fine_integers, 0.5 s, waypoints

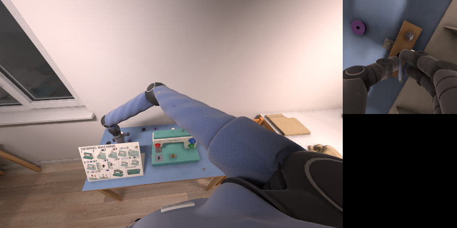R 765 191 807, 0 -1 -100, -99 -11 0, 2, tips 0 -10 176, 15 9 176, -15 21 178. Base. Head -20 45. Camera 136 -29 1745, 66 -24 -71, -34 -94 0
76521,19068,80693,23394,-20920,81,216,0,-986,17610,1517,889,17635,-1517,2071,17782,0,0,0,-3494,7844

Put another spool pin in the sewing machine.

76544,18614,85717,23391,-20913,74,0,0,-632,17489,1517,178,17326,-1517,2080,17777,3,3,-2,-3488,7843
